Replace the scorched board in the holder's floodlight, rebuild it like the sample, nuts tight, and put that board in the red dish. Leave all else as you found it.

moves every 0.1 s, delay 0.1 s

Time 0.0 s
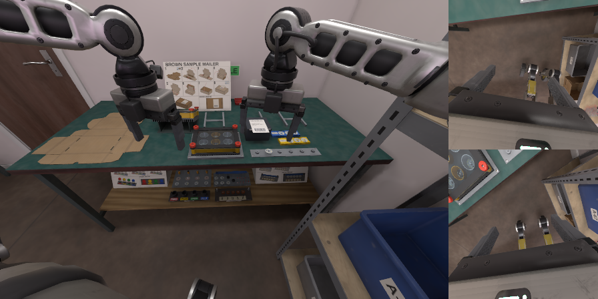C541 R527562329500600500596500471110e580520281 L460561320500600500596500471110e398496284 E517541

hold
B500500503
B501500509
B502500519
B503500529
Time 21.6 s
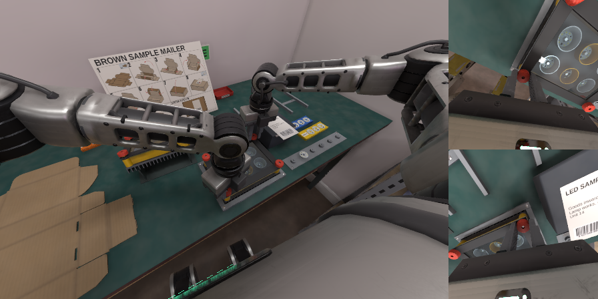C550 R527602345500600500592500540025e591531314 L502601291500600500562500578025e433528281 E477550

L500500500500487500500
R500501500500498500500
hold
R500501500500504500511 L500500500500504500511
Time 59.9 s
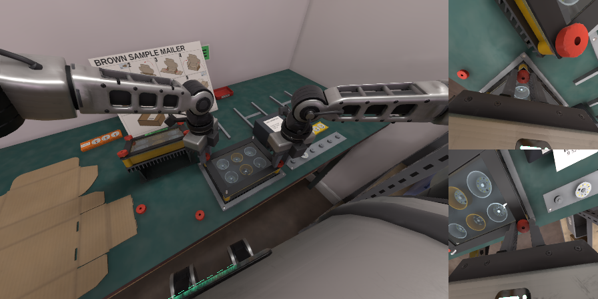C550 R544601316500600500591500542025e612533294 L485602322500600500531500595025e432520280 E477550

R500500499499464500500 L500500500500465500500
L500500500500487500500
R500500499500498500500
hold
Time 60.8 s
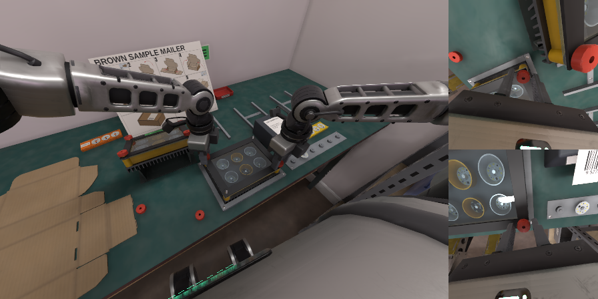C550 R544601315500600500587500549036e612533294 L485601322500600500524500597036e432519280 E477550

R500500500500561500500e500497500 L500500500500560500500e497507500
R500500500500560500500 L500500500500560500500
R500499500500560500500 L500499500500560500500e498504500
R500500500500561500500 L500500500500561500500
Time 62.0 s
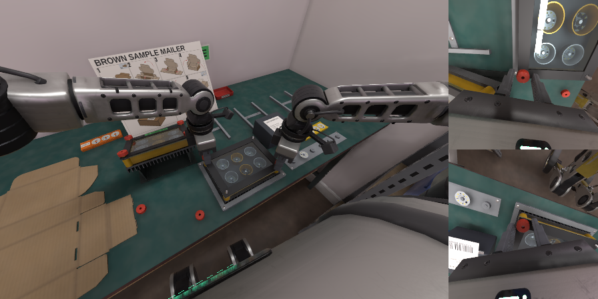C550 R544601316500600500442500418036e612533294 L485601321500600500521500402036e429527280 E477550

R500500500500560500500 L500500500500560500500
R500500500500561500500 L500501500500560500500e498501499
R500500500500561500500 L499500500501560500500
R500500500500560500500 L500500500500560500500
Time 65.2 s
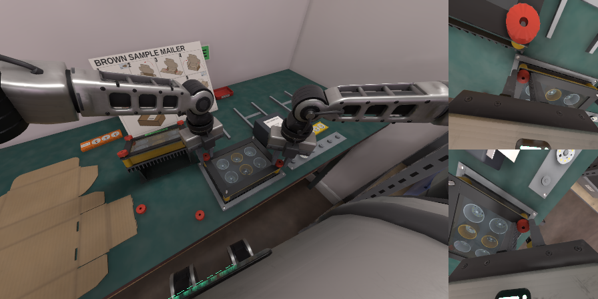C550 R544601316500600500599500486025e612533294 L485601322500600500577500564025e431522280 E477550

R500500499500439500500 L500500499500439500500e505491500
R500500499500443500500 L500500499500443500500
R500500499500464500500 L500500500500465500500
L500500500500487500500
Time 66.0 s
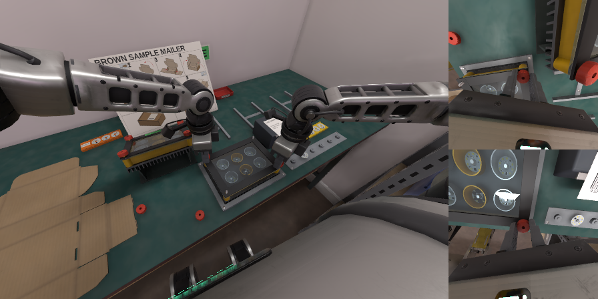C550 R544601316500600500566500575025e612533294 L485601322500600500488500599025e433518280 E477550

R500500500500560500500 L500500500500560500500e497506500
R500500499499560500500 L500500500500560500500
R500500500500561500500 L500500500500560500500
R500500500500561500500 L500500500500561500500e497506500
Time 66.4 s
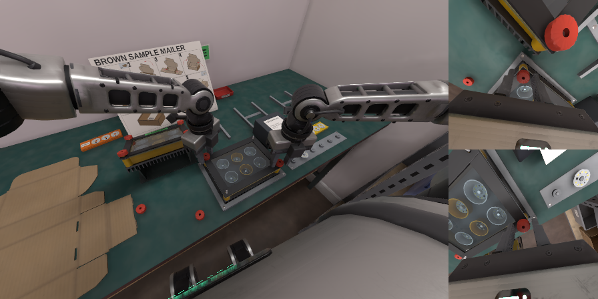C550 R544601315500600500600500505036e612533294 L485601322500600500563500577036e431521280 E477550

R500500500500560500500 L500500500500561500500
R500500500500560500500 L500500500500560500500
R500500500500561500500 L500500500500560500500e499503500
R500500500500561500500 L500500500500560500500
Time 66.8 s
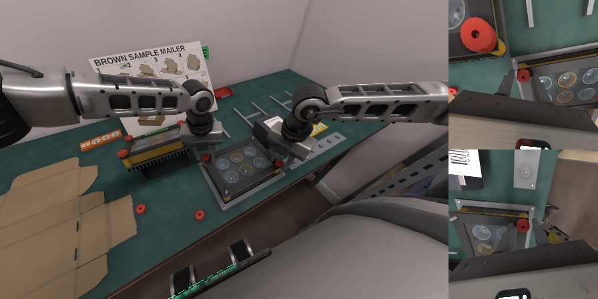C550 R544601315500600500566500425036e612533294 L485601322500600500600500499036e430524280 E477550

R500500500500560500500 L500500500500561500500
R500500500500560500500 L499501500500561500500e498506500
R500500501500561500500e500497502 L500500500500560500500
R500500500500561500500 L500500500500560501500
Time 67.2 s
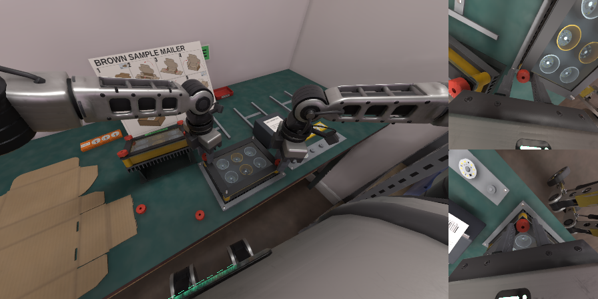C550 R544601315500600500483500402036e612533294 L485601322500600500561500421036e429526280 E477550

R500500500500560500500 L500500501500560500500e500502500
R500500500500560500500 L500500500500561500500
R500500500500561500500 L500500500501561500500
R500500500500561500500 L500500500500560500500e499504500
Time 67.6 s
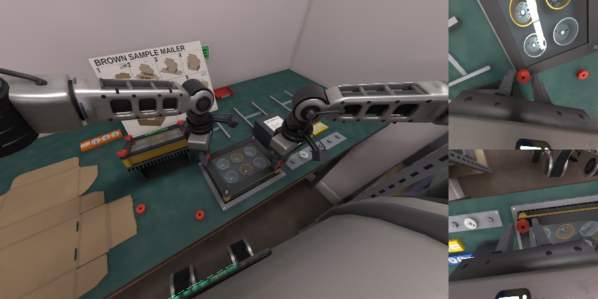C550 R544601316500600500412500452036e612533294 L485601322500600500476500403036e429527280 E477550

R500500500500560500500 L500500500500560500500
R500500500500560500500 L501500500500560500500e500501500
R500500500500560500500 L500500500500560500500
R500500500500561500500 L500500500500561500500
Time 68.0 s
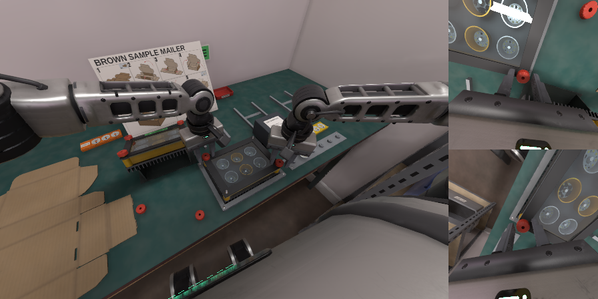C550 R544601315500600500404500528036e612533294 L485601322500600500415500448036e429529280 E477550

R500500500500561500500 L500500500500561500500e499503500
R500500500500556500500 L500500500500556500500
R500500500500535500500 L500500500500535500500
R500500500499509500483 L500500500500509500483
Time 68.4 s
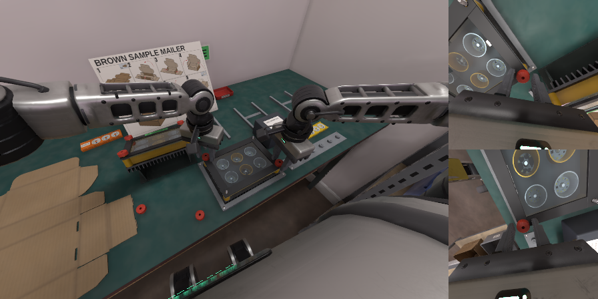C550 R544601316500600501471499596036e612534294 L485601322500600500409500542036e428530280 E477550

R500500500500477500500 L500500500500478500500e499497500
R500500500500453500500 L500500500500453500500
R500500500500442500500e500501500 L500500500500441500500e501496500
R500500500500440500500 L500500500500439500500
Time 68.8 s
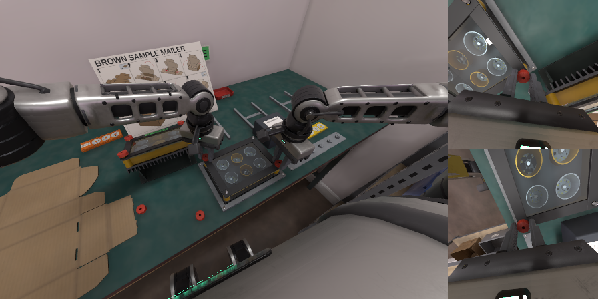C550 R544602315500600500449500586025e612534294 L485602322500600500402500520025e428531280 E477550

R500500500500439500500e500498501 L500500500500440500500e501496500
R500500500500439500500 L500500500500440500500
R500500501500440500500 L499500500500440500500e501495500
R500500501500440500500 L499500500500439500500
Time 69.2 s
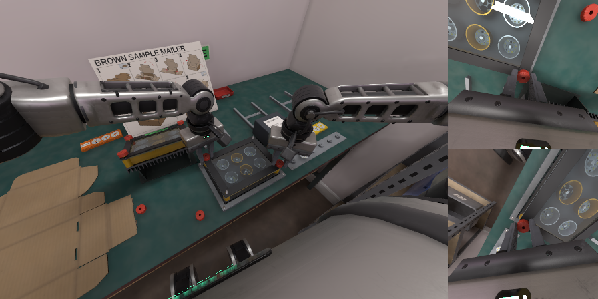C550 R544601315500600500401500514025e612533294 L485601322500600500423500436025e429529280 E477550

R500500501500439500500 L499500500500439500500
R499500500500439500500 L499500500500439500500e501495500
R499500500500440500500 L499500500500440500500
R499500500500440501500 L499500500500440500500
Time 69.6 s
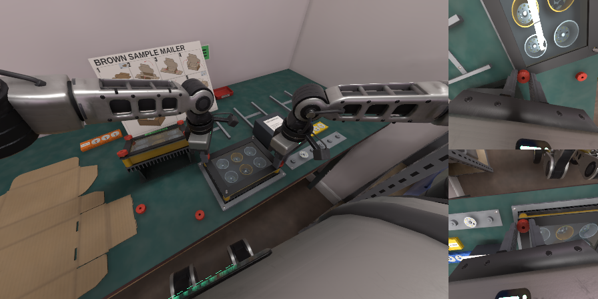C550 R544601315500600500427500431025e612533294 L485601322500600500502500400025e429527280 E477550

R499500500500439501500e500497500 L499500499500440500500e502496500
R499500500500439500500 L499500499500439500500
R499500500500440500500 L499500499499439500500e502493500
R499500500500440501500 L499500499499440500500
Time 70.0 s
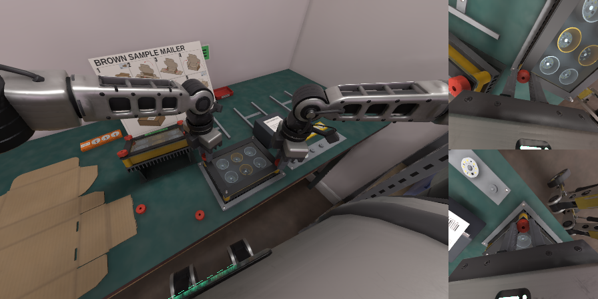C550 R544601316500600500508500400025e612533294 L485601322500600500579500439025e429525280 E477550

R499500500500439501500 L500500499500440500500
R499500499500439500500 L500500499500439500500e502495500
R499500499500440500500 L500500499499439500500
R499500499499440500500 L500500499499440500500e503494500
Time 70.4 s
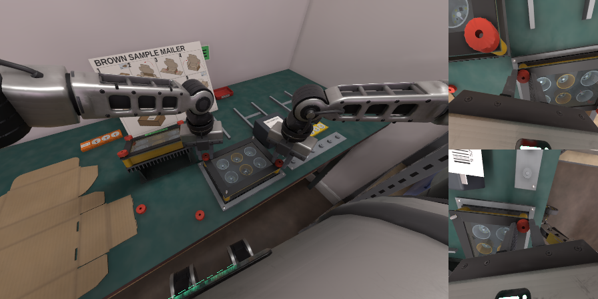C550 R544601316500600500583500444025e612533294 L485601322500600500597500524025e430523280 E477550

R499500499499439500500 L500500499500440500500
R499500499500439500500 L500500499500440500500e505490500
R500500499500440500500 L500500499500440500500
R500500499500444500500 L500500499500444500500
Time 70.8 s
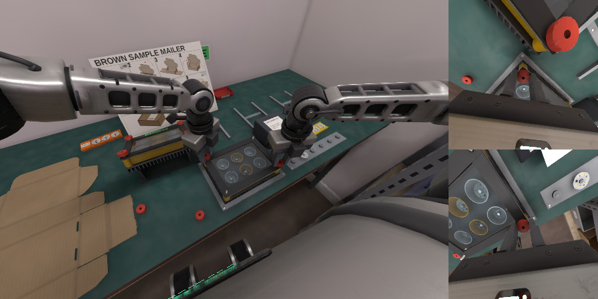C550 R544601316500600500598500519025e612533294 L485601322500600500552500586025e432520280 E477550

R500500499500464500500 L500500500500464500500
hold
L500500500500498500500
hold
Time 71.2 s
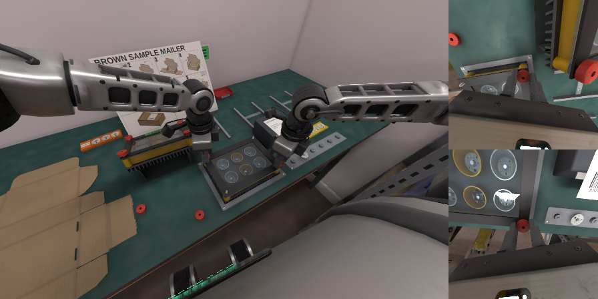C550 R544601316500600500567500575025e612533294 L485601322500600500489500599025e433518280 E477550

R500500499499504500511 L500500500500504500511
R500500499499525500500 L500500500500525500500e499502500
R500500501500547500500e500497502 L500500500500547500500
R500500501500558500500 L500500500500558500500
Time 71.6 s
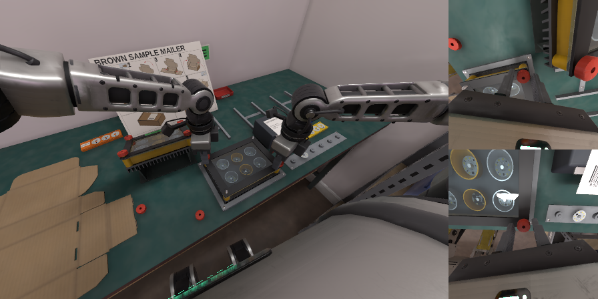C550 R544601315500600500571500570036e612533294 L485601322500600500496500600036e432519280 E477550

R500500500500560500500 L500500500500560500500e496507500
R500500499500561500500 L500500500500560500500
R500500500500561500500 L500500500500560500500e498505500
R500500501500560500500 L499500500500560500500
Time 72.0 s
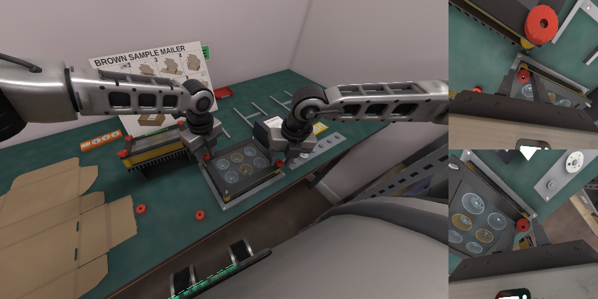C550 R544601315500600500598500482036e612533294 L485601322500600500579500561036e431522280 E477550

R500500500500560500500 L500500500500560500500
R500500500500560500500 L500500500500561500500e498505500
R500500500500560500500 L500500500500561501500
R500500500500561500500 L500501500500560500500
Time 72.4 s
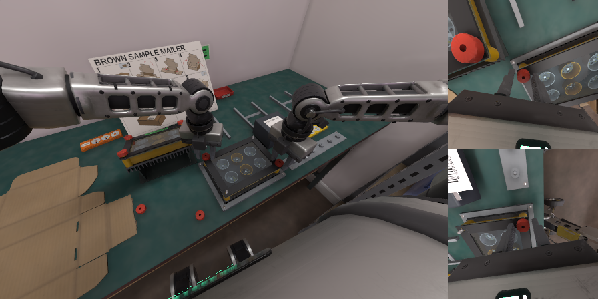C550 R544601315500600500547500412036e612533294 L485601322500600500597500476036e430524280 E477550

R500500500500561500500 L500501500500560500500e499504500
R500500500500560500500 L499500500500560500500
R500500500500560500500e501498501 L501499500500560500500
R500500500500560500500 L500500500500560500500
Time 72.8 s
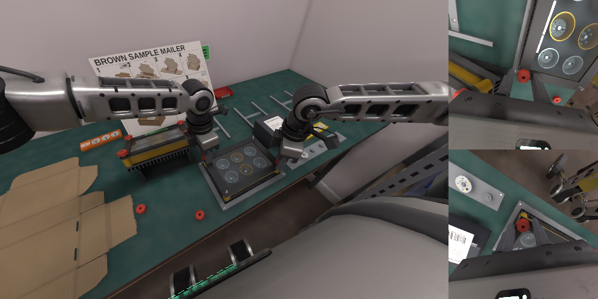C550 R544601315499600500461500408036e612533293 L485601322500600500542500409036e429526280 E477550

R500500501500560500500 L500500500500561500500e500501500
R500500500500561500500 L500500500500561500500
R500500500500561500500 L500500501501560500500
R500500500500560500500 L499501500501560500500e499501500
